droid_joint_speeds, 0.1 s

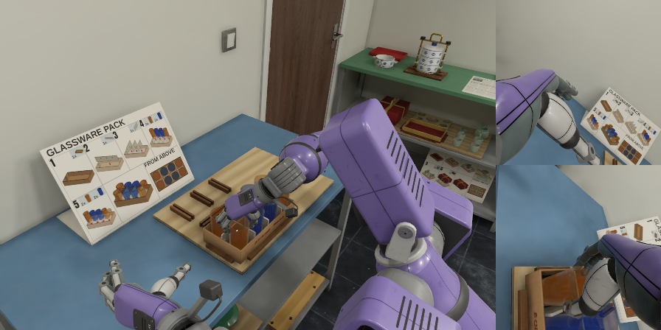R joints 140 31 -83 119 68 -83 42, 514 -14 113, 21 -25 -95, 75 66 -1, 50, tips 15 12 124, 24 77 125, 6 77 125, -10 42 56. L joints 53 70 38 119 88 -71 83, 484 338 317, 52 -79 -33, -84 -54 -5, 96, tips 15 12 123, 21 -106 124, 4 -106 125, -13 -107 122. Torso joints 249. Base. Camera 152 630 815, 39 -73 -56, -87 -49 3

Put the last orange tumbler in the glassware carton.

[0.00, 0.00, 0.00, 0.00, 0.00, 0.00, 0.00, 0.63, -0.002, -0.019, 0.004, 0.005, 0.016, 0.001, 0.000, 0.000, 0.000, 0.000, 0.000, 0.000, 0.00, 0.00, 0.00, 0.00, 0.00, 0.00, 0.00, 0.00, 0.000, 0.000, 0.000, 0.000, 0.000, 0.000, 0.000, 0.000, 0.000, 0.000, 0.000, 0.000, 0.000, 0.000, 0.000, 0.00]
